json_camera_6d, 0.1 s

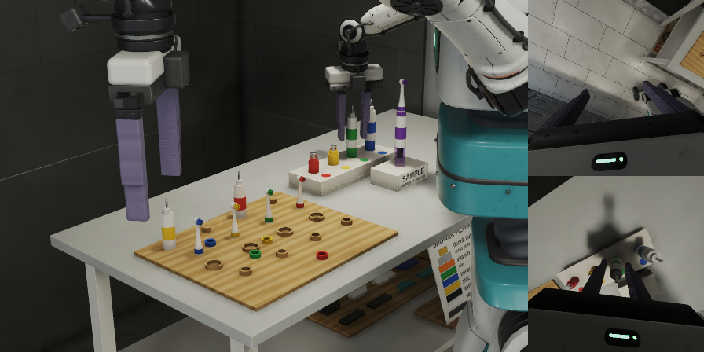R 213 -103 2124, 1 91 42, 98 -9 15, 44. L -127 12 1027, 2 93 36, 17 -36 92, 128. Base. Camera 769, -2 -93 -36
{"right": {"position": [0.213, -0.103, 2.124], "rotation": [-0.175, -0.407, 0.897, 0.984, -0.085, 0.154], "gripper": 0.044}, "left": {"position": [-0.127, 0.012, 1.027], "rotation": [-0.986, -0.039, 0.163, 0.166, -0.358, 0.919], "gripper": 0.128}, "base": [0.000, 0.000, 0.000]}

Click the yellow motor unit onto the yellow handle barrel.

{"right": {"position": [0.213, -0.109, 2.118], "rotation": [-0.175, -0.407, 0.897, 0.984, -0.085, 0.154], "gripper": 0.044}, "left": {"position": [-0.126, 0.012, 1.027], "rotation": [-0.986, -0.039, 0.163, 0.166, -0.358, 0.919], "gripper": 0.128}, "base": [0.000, 0.000, 0.000]}
